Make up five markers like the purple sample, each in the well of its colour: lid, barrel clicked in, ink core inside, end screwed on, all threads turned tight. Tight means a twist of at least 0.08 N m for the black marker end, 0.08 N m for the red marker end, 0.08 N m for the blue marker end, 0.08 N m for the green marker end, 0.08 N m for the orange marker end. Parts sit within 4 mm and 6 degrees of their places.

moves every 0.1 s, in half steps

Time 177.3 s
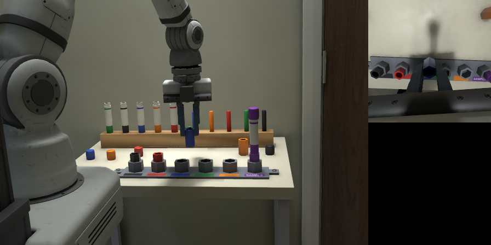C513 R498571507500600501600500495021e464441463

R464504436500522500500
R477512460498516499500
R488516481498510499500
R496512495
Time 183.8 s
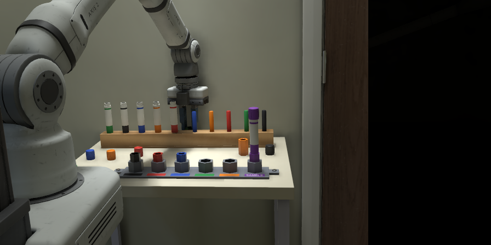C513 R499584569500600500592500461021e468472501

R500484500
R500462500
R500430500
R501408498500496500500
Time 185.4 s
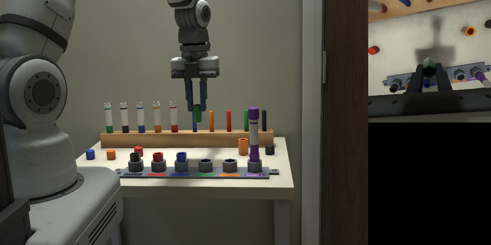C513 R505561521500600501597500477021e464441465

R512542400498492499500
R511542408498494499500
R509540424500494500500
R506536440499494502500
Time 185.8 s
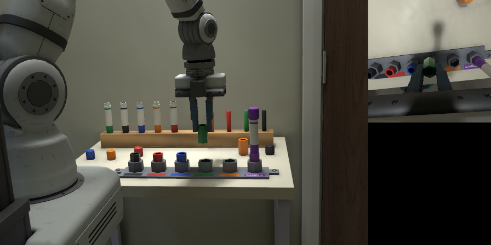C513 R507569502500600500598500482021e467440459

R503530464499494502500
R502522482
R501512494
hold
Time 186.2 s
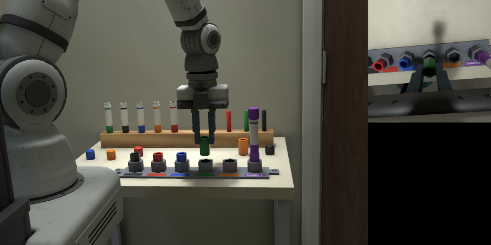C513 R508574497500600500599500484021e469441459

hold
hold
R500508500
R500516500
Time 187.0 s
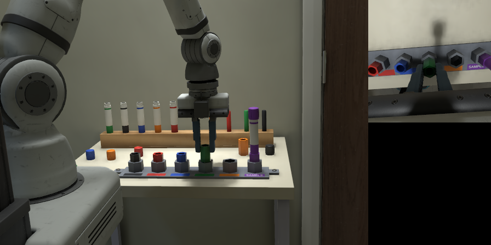C513 R508579497500600500599500485021e472443462

R500524500
R500520500
R500514500
R500510500
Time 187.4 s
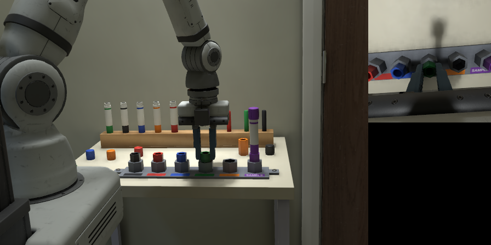C513 R508583497500600500599500485021e474445464

R500504500
hold
hold
R500502500500500500510
hold
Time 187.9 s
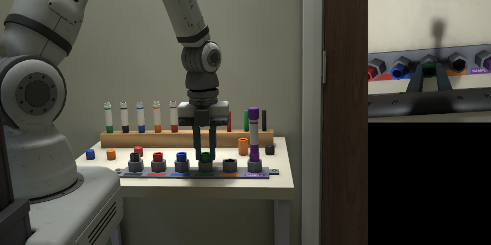C513 R508583497500600500599500485021e475446464

hold
hold
R498490499
R500476500
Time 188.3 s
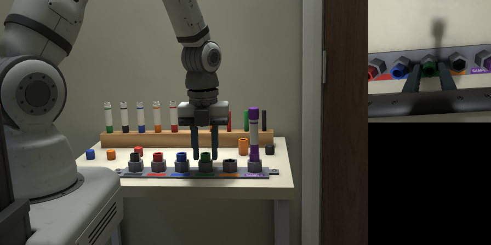C513 R508583497500600500599500485031e474445464

R506458506
R516444519
R532444540500496500506
R550456561500488500500
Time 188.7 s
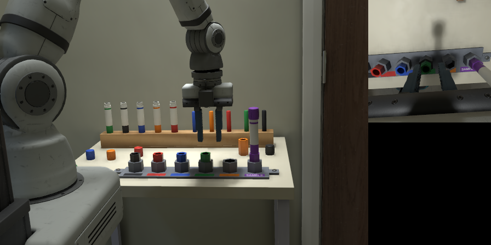C513 R512572503500600500599500487032e471442461

R562474575500478500500
R568486581500470500500
R565498582500464500500
R563506578501462498500
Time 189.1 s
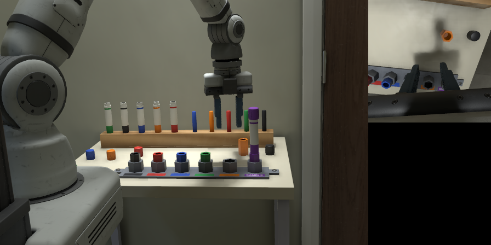C513 R525570519500600500600500508037e477449468

R555514567501464498500
R543520552501468498500
R530522535500474500500
R516520519500482500500
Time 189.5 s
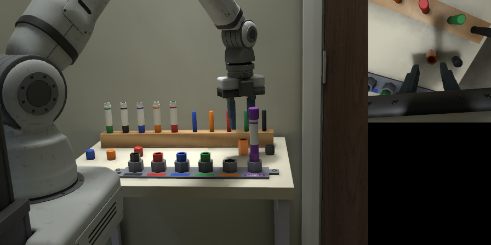C513 R533574528500600500596500529037e483457476

R507514507501490498500
R502506501501496498500
hold
hold
R500508500
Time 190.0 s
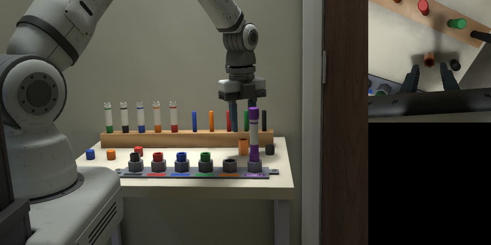C513 R534575529501600500595499532037e484459477

R500520500
R500534500
R500538500
R500534500
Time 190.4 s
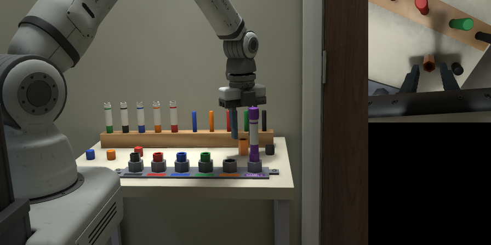C513 R534581529501600500595499532037e486461479

R498526499
R500516500
R500508500500500500480
hold
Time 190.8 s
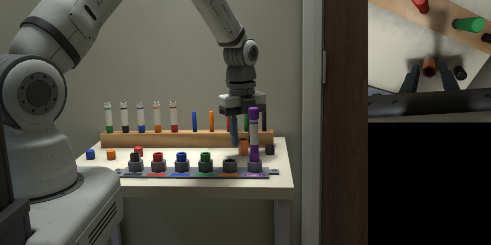C513 R534585529501600500595499532037e487463480

hold
hold
hold
hold
R501496498500500500495
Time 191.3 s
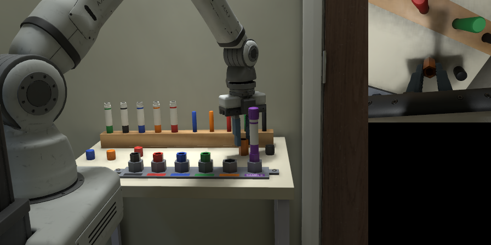C513 R534585529501600500595499532021e487463480

R499484495
R496470488500498500500
R487458464500490500500
R477452437500478500500
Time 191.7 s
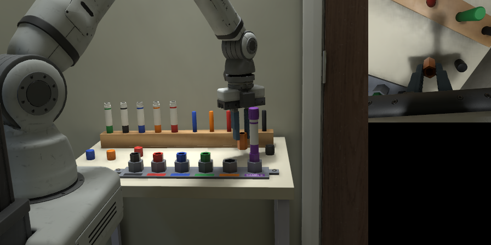C513 R532579524501600500593499536021e485459477

R471454417500468500500
R467462407500460500500
R466474406499456502500
R466482409499456502500
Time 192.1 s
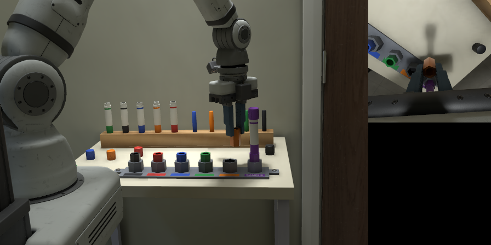C513 R526572506501600500580499560021e478448465

R471494424499460502500
R477504442500466500500
R487512464498474499500
R494514482498482499500
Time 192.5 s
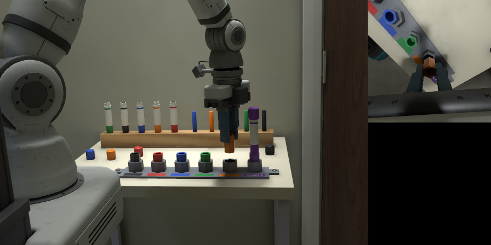C513 R522573496501600500566499575021e475443458

R497510493
hold
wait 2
R502500501
hold
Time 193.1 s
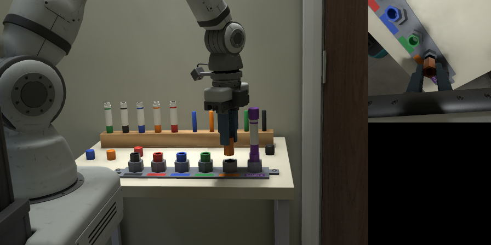C513 R522574495501600500563500578021e476444459

hold
R500508500502498501500
R500516500
R503522499
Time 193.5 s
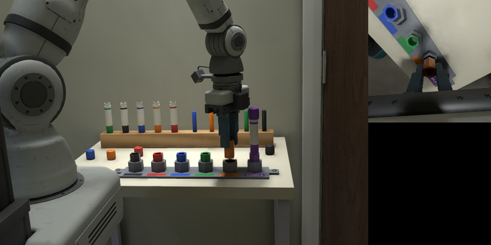C513 R522576495500600501562499578021e477444459

R500520500
R500522500
R500524500
R500526500
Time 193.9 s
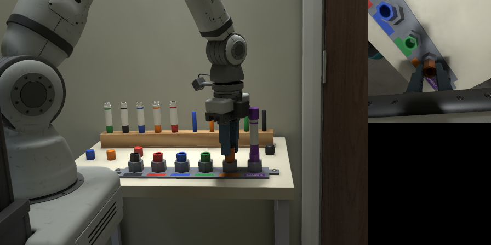C513 R522581495500600500562499578021e480447461

R500522500
R500514500
R500508500
hold
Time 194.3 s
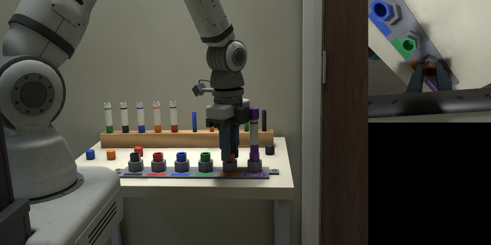C513 R522583495500600500563499578021e481448463

R500502500
hold
hold
R500500500500500500510
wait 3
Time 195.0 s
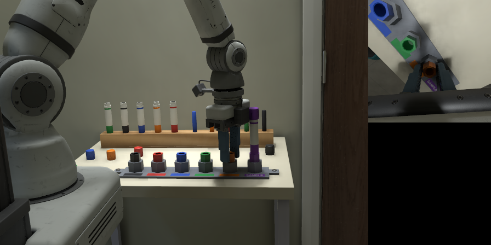C513 R522584495500600500563499578031e481449463

hold
hold
R500490500
R500474500
R490454508500504500500
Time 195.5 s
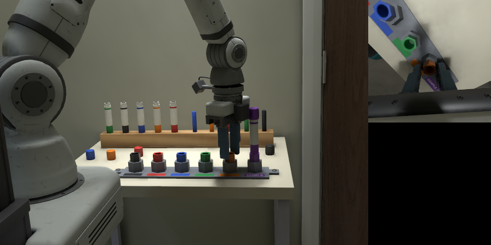C513 R522582495500600500563500578031e480447462

R473442526500512500500
R453442546500520500500
R434446565500528500500
R425452576500534500500
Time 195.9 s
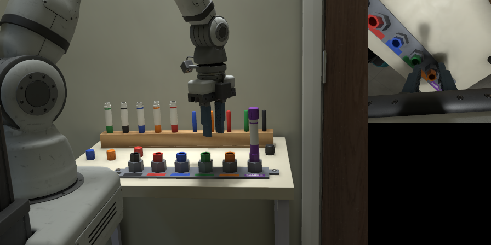C513 R512569505501600500574499567031e470442461

R421456580500536500500
R418462581500534500500
R418466581500534500500
R418468581501534503500
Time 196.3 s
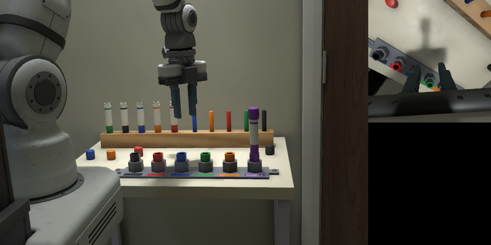C513 R495562521501600500588499548031e460440464

R418470584501534503500
R418472584502534501500
R417474583500536500500
R417476583500536500500
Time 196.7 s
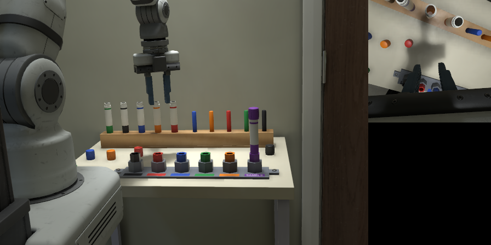C513 R479556538501600500597499525031e453440469

R417478583500534500500
R417480583502534501500
R418484581501534503500
R425488576501534503500
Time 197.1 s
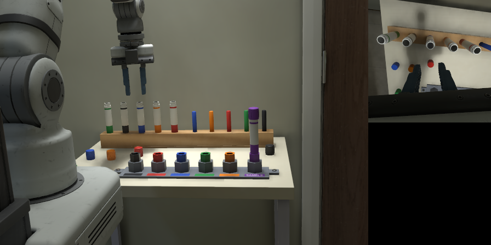C513 R464552552501600500600499504031e446444477

R437496565500532500500
R453502546502526501500
R472508527502518501500
R487510513502510501500
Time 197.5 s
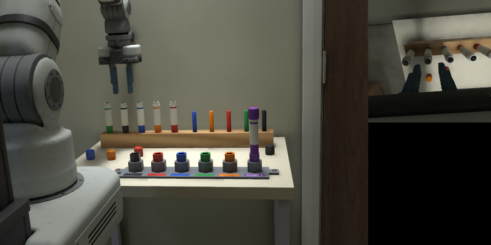C513 R454553563500600500599500485031e443448484

hold
hold
hold
hold
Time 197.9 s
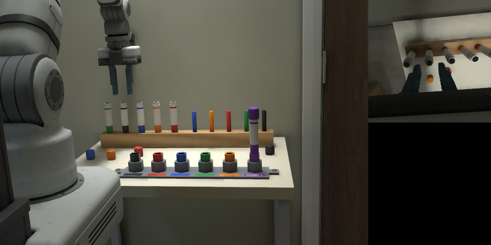C513 R453553563500600500599500484031e442448484

R500514500
R498532499
R498554499
R498566499
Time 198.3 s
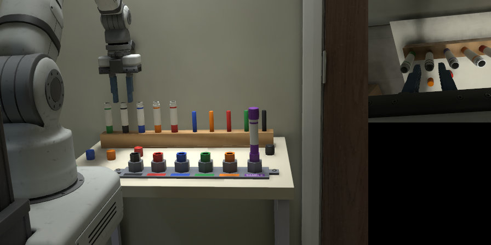C513 R453561563500600500599500484031e443450487

R500558500
R500544500
R500524500
R500514500
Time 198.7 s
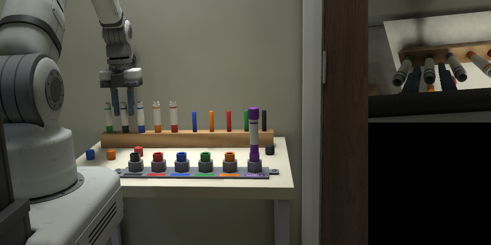C513 R453569563500600500599500485031e443453491

R500504500
hold
R500500500500500500479
hold
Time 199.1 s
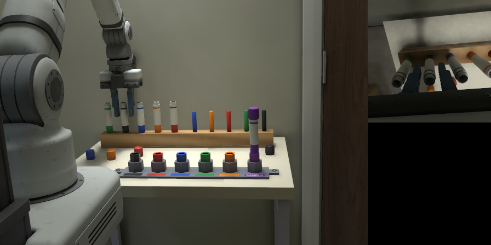C513 R453569563500600500599500485029e443454491

hold
hold
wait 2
R500496500
R501482498
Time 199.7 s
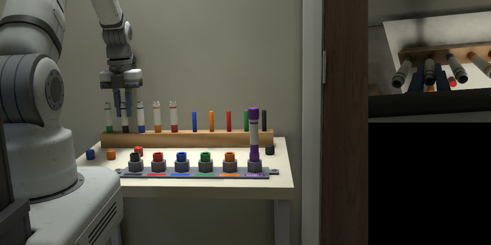C513 R453569563500600500599500485018e443454491

R501462498
R499442497
R501430491
R506434466
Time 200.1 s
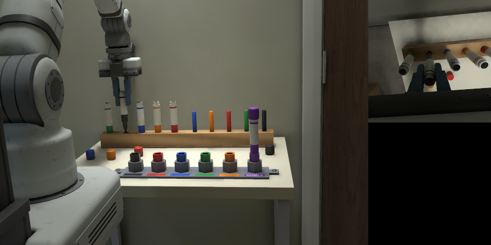C513 R453559563500600500599500485018e443450486

R515446437
R520462409
R523474397
R524488391
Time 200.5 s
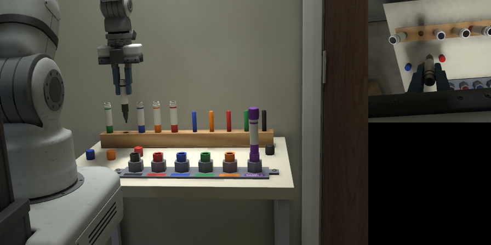C513 R457551547500600501599500485018e443440472

R527494387
R525500386
R524504388
R523510392
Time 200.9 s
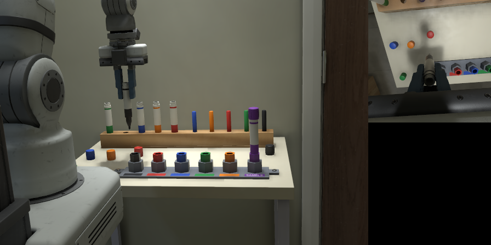C513 R461551527500600501599500485018e443433455

R524516400
R520520414
R516522432
R509520459
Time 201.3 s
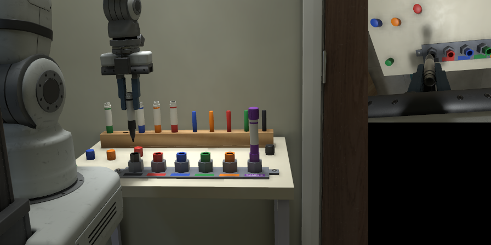C513 R466555507500600501599500485018e442431446

R504516479
R501510494
hold
hold
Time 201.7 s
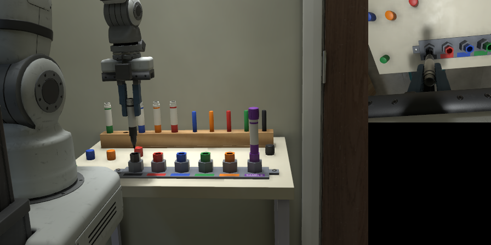C513 R466557504500600500599500485018e443431446

hold
R500512500
R500526500
R500534500
R500534500
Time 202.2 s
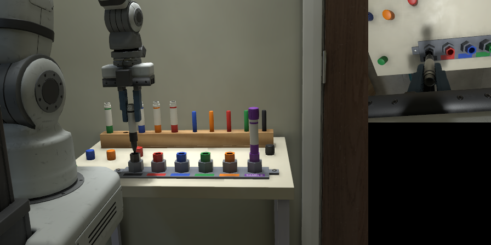C513 R466561504500600500599500485018e444432449

R500532500
R500530500
R500528500
R500528500
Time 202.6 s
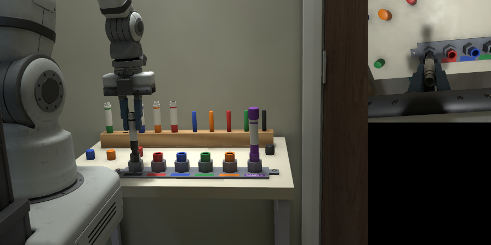C513 R467566504500600500599500485018e446433453

R500530500
R500522500
R499514497
hold
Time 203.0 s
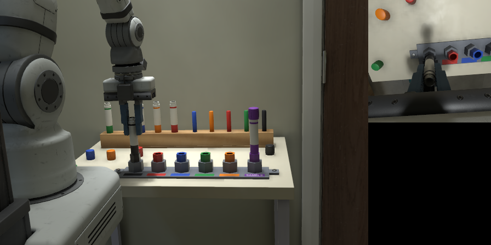C513 R467568504500600501599500485018e447434456

hold
R500508500
R500504500500500500510
R500502500
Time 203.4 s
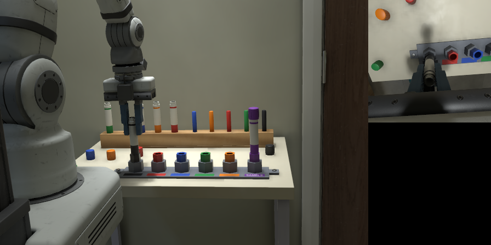C513 R467568504500600501599500485018e447434455

hold
hold
R500496500
R499482497
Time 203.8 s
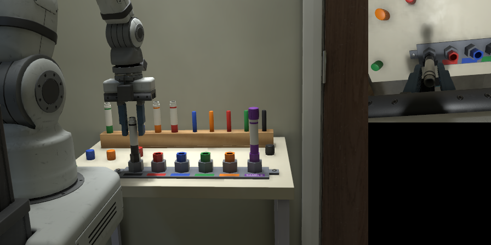C513 R467569504500600501599500485028e447434455

R500464500
R500444500
R501430505500500500504
R510430525
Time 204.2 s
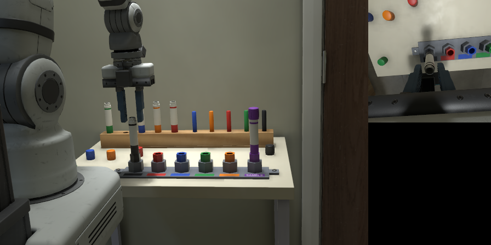C513 R466561504500600501599500485028e443431447

R522440553
R534460579
R540474595
R542484600
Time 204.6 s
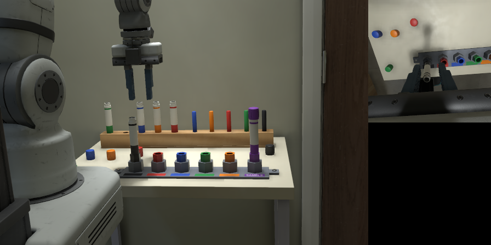C513 R472549518500600501599500485032e445432451

R544490602
R542496603500500500500
R544502602
R542508600
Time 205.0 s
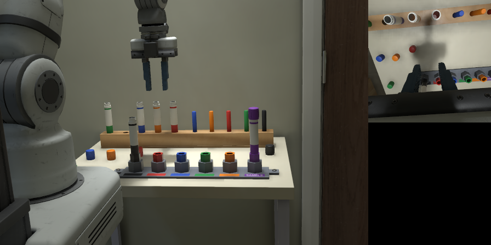C513 R481548539500600500599500485032e452439467

R540514592
R532518578
R525520560
R515518537
